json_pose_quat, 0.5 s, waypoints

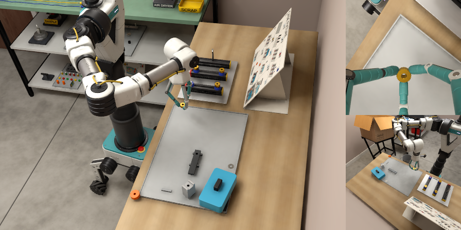R 433 -148 101, 0 0 -100, 97 26 0, 19, tips 0 -15 199, 14 8 199, -13 8 199. Base. Camera 1021 -1274 1375, -34 60 -72, 91 40 -9
{"arm": {"position": [0.433, -0.148, 0.101], "rotation": [0.002, 0.609, 0.793, -0.002], "gripper": 0.019, "thumb": [0.000, -0.015, 0.199], "index": [0.014, 0.008, 0.199], "middle": [-0.013, 0.008, 0.199]}, "base": [0.000, 0.000, 0.000]}

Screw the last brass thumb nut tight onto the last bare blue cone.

{"arm": {"position": [0.414, -0.015, 0.101], "rotation": [0.000, 0.344, 0.939, -0.001], "gripper": 0.004, "thumb": [0.000, 0.000, 0.194], "index": [-0.007, -0.003, 0.190], "middle": [0.007, -0.004, 0.190]}}
